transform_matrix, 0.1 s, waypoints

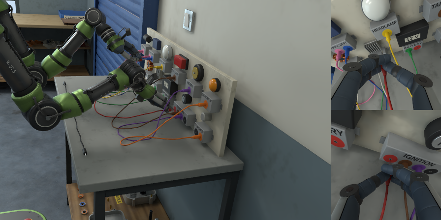R 712 -23 51, 78 -9 -62, 21 -90 39, 0, tips 0 -2 142, 12 1 144, -12 14 148. L 637 166 204, 82 8 -56, -19 -90 -40, 0, tips 0 3 142, 12 -1 144, -12 -13 147. Base. Camera 229 -1190 580, 35 85 -39, 93 -34 9
right matrix: 0.592 0.207 0.779 0.712 0.429 -0.899 -0.088 -0.023 0.682 0.386 -0.621 0.051; gripper: 0.000; thumb: 0.000 -0.002 0.142; index: 0.012 0.001 0.144; middle: -0.012 0.014 0.148
left matrix: 0.539 -0.186 0.821 0.637 -0.437 -0.896 0.084 0.166 0.720 -0.404 -0.564 0.204; gripper: 0.000; thumb: 0.000 0.003 0.142; index: 0.012 -0.001 0.144; middle: -0.012 -0.013 0.147
base: 0.000 0.000 0.000

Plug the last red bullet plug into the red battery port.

right matrix: 0.615 0.209 0.760 0.715 0.424 -0.901 -0.096 -0.023 0.665 0.381 -0.642 0.052; thumb: 0.000 0.008 0.136; index: 0.012 -0.005 0.140; middle: -0.012 -0.004 0.140
left matrix: 0.539 -0.186 0.821 0.636 -0.437 -0.896 0.084 0.165 0.720 -0.404 -0.564 0.205; thumb: 0.000 -0.007 0.137; index: 0.012 0.005 0.141; middle: -0.012 0.003 0.140
